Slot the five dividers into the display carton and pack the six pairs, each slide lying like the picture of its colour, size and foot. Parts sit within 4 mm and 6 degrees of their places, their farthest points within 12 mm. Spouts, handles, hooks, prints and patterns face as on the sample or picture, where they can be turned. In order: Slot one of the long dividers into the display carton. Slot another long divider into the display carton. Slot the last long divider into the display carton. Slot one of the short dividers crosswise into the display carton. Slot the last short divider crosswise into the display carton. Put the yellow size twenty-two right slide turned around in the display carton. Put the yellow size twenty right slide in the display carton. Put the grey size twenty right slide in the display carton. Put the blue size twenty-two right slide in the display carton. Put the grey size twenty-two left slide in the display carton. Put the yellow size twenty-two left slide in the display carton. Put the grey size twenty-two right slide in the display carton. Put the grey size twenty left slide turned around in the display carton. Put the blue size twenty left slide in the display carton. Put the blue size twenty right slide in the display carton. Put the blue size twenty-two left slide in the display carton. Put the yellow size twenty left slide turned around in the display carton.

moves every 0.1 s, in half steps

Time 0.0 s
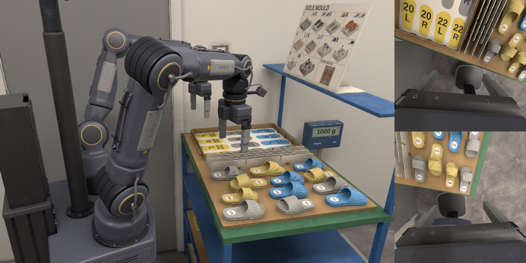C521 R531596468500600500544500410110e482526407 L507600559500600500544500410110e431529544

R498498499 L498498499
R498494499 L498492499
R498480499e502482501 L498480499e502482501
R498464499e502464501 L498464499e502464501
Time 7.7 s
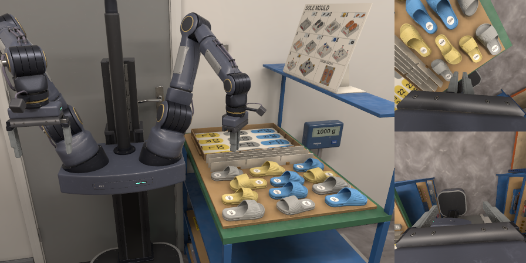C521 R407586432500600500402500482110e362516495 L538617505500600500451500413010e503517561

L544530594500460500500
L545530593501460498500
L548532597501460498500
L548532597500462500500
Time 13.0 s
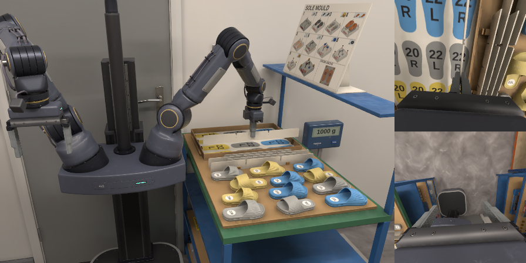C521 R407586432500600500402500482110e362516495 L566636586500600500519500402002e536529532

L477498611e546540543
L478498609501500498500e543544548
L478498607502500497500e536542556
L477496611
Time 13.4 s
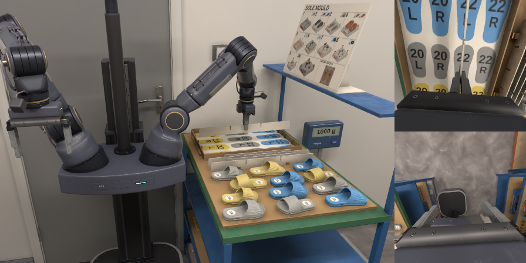C521 R407586432500600500402500482110e362517495 L562636609502600500519500402002e545538543

L479500608
L478506602501498498500
L481514578
L488520552501500498500
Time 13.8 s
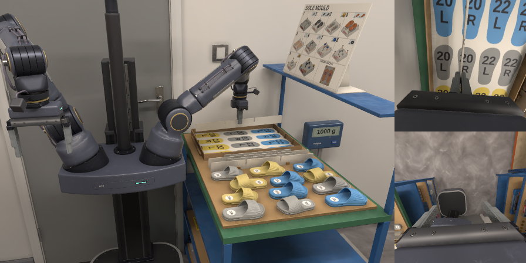C521 R407586432500600500402500482110e362516495 L558637630503600500520500402002e549548558

L493520529
L496514510
hold
L498500499
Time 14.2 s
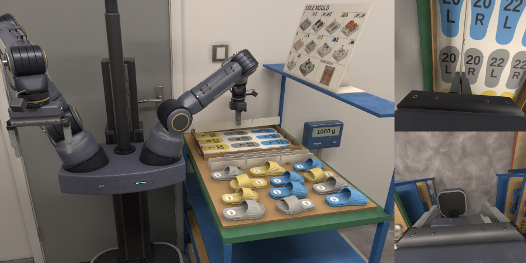C521 R407586432500600500402500482110e362516495 L557640633503600501520500402002e550551561

hold
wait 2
L498508499
L498518499
L496518500498502499500
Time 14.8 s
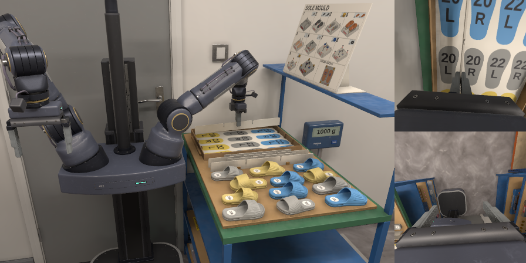C521 R407586432500600500402500482110e362516495 L557642633503600501520500402002e550552562

L493512500
L494514498499500502500
L498522499500500507500
L500532500
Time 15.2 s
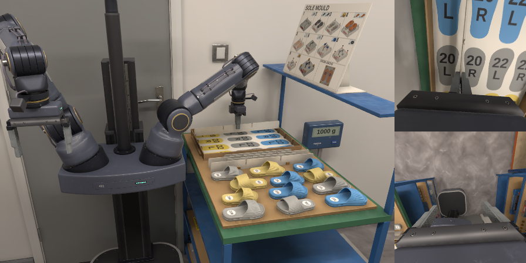C521 R407586432500600500402500482110e362516495 L557646633501600500519500402002e551554563

L502534501
L500520500
hold
hold
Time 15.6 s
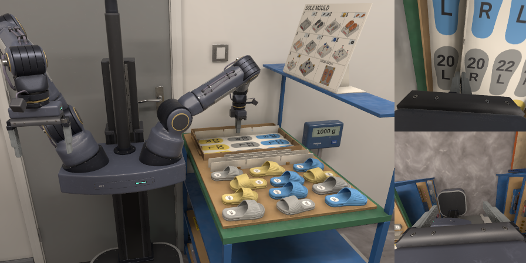C521 R407586432500600500402500482110e362516495 L557651633500600500519500402002e552557564

L498500499498500499510
L497500501498500499509
hold
hold
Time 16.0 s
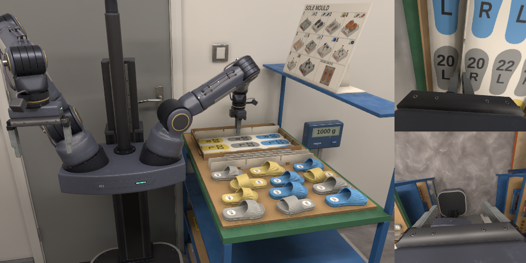C521 R407586432500600500402500482110e362516495 L557651633500600499519499402011e552557564

L500498500
L500498500
hold
hold
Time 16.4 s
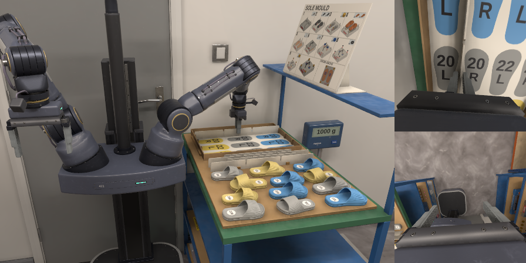C521 R407586432500600500402500482110e362516495 L557651633500600499519499402011e552557564

L498478499
L498458499e497484486
L499444494
L501448484500500500503
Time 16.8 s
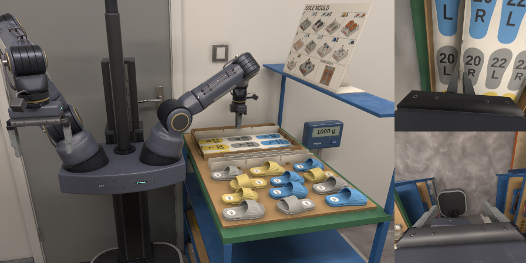C521 R407586432500600500402500482110e362516495 L557642632500600500519500402011e551554562

L507460455
L512476425
L519488403
L520496394500500500496
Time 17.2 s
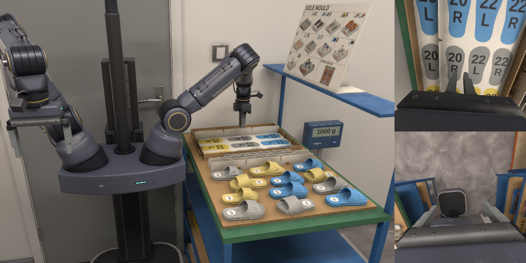C521 R407586432500600500402500482110e362516495 L561638616500600500519500402014e548544550

L520500390
L519500391e470460431
L519500391
L520500390
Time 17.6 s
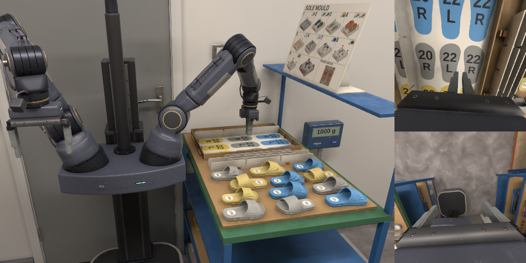C521 R407586432500600500402500482110e362517495 L565638592500600500519500402009e542535535

L521500392
L520500394
L520502394
L518506400
